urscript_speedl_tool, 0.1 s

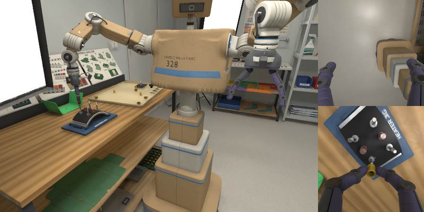R -442 343 932, 0 100 0, 42 0 -91, 12, tips 0 -14 146, 0 15 146. L 298 200 538, 0 100 0, -90 0 44, 126, tips 0 75 146, 0 -74 147. Base. Camera 485, -1 38 93, 100 2 0

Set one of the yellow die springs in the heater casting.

speedl(in_tool([0.000, -0.001, 0.022, 0.00, 0.00, 0.00]), a=5) # right
rq_move(255) # right
set_thumb([0.000, 0.000, 0.000]) # right
set_index([0.000, 0.000, 0.000]) # right
speedl(in_tool([0.000, 0.000, 0.000, 0.00, 0.00, 0.00]), a=5) # left
rq_move(0) # left
set_thumb([0.000, 0.000, 0.000]) # left
set_index([0.000, 0.000, 0.000]) # left
set_base([0.000, 0.000, 0.00])
